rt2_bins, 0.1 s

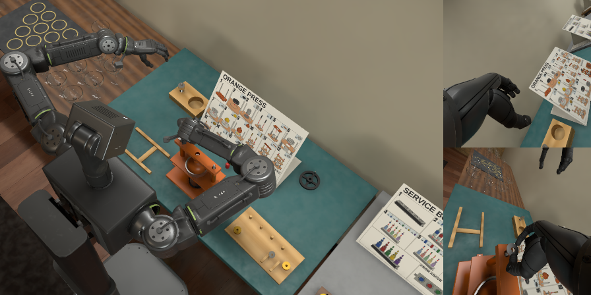R 452 86 247, -3 1 -100, 61 79 -1, 11, tips 15 22 91, 16 53 93, 5 38 53, -9 36 47, -18 35 43. L 560 314 376, 35 -25 -90, -74 52 -43, 48, tips 12 -9 105, 17 -70 106, 3 -70 106, -11 -70 102, -23 -72 92. Base. Camera -141 -567 1622, 41 32 -85, 68 -73 5

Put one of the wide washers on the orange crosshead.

0 129 128 127 128 128 128 255 128 128 128 128 128 128 128 128 128 128 128 128 128 128 128 128 128 128 128 128 128 103 128 128 128 128 128 128 128 128 128 128 128 128 128 128 128 128 128 128
